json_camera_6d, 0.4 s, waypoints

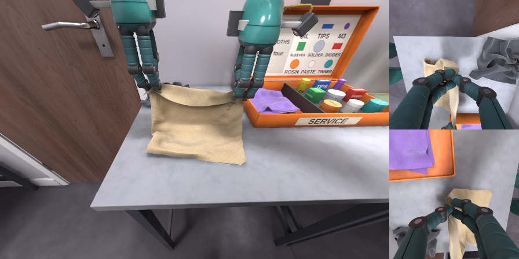R 99 -79 281, 0 74 68, -1 68 -74, 0, tips 0 -10 145, 12 3 146, -12 2 146. L -87 -98 269, 0 74 67, 1 -67 74, 0, tips 0 6 145, 12 -6 146, -12 -3 146. Base. Head 0 42. Camera 227, 0 -74 -67
{"right": {"position": [0.099, -0.079, 0.281], "rotation": [1.000, 0.006, -0.005, -0.008, 0.677, -0.736], "gripper": 0.000, "thumb": [0.000, -0.010, 0.145], "index": [0.012, 0.003, 0.146], "middle": [-0.012, 0.002, 0.146]}, "left": {"position": [-0.087, -0.098, 0.269], "rotation": [-1.000, -0.007, 0.009, 0.011, -0.670, 0.742], "gripper": 0.000, "thumb": [0.000, 0.006, 0.145], "index": [0.012, -0.006, 0.146], "middle": [-0.012, -0.003, 0.146]}, "base": [0.000, 0.000, 0.000], "head": [0.001, 0.734]}

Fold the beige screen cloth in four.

{"right": {"position": [0.099, -0.106, 0.245], "rotation": [1.000, 0.005, -0.005, -0.007, 0.677, -0.736], "gripper": 0.000, "thumb": [0.000, 0.011, 0.134], "index": [0.012, -0.012, 0.138], "middle": [-0.012, -0.014, 0.138]}, "left": {"position": [-0.086, -0.125, 0.231], "rotation": [-1.000, -0.008, 0.010, 0.013, -0.668, 0.744], "gripper": 0.000, "thumb": [0.000, -0.014, 0.134], "index": [0.012, 0.009, 0.139], "middle": [-0.012, 0.012, 0.138]}, "base": [0.000, 0.000, 0.000], "head": [-0.002, 0.734]}
